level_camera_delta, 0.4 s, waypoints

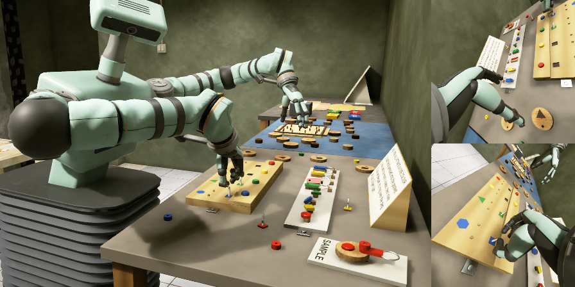R 34 277 767, 0 100 0, 55 0 84, 6, tips 14 26 90, 15 53 91, 5 36 62. L 231 188 1088, 0 100 0, -40 0 92, 81, tips 13 10 103, 18 -89 104, 3 -90 105. Base. Camera 1118, 0 23 97, 100 -1 0

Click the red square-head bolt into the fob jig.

R500497500500500500501t500500500i500500500m500500500 L500500500i502500500m502500500 B500500500
